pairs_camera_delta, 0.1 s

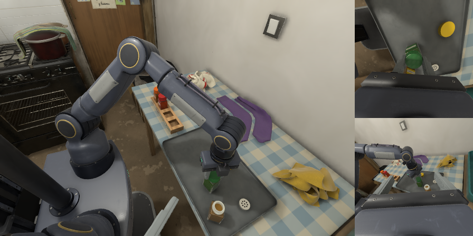R 39 170 236, 47 -39 80, 81 55 -21, 110. L 128 197 560, 0 71 70, 99 -8 8, 43. Base. Camera 1453, 1 -71 -70

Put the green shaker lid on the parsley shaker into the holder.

R: position x=+0 y=+0 z=+0 | L: position x=-1 y=+4 z=+5 rotation rx=+0.1 ry=+19.1 rz=+19.2 grip=-10 | base forward=+0 left=+0 turn_left=+0.0
